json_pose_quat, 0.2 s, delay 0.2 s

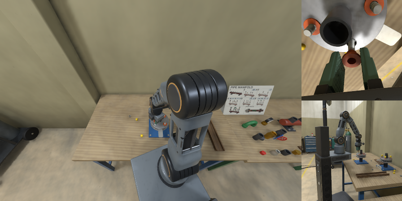R 346 -25 1004, 0 1 -100, -96 -29 0, 27. Base. Head -21 48. Camera 14 138 1610, 63 -24 -74, -36 -93 0
{"arm": {"position": [0.346, -0.025, 1.004], "rotation": [0.001, -0.802, 0.597, 0.003], "gripper": 0.027}, "base": [0.000, 0.000, 0.000], "head": [-0.365, 0.833]}

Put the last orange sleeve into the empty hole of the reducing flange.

{"arm": {"position": [0.346, -0.024, 0.994], "gripper": 0.000}}
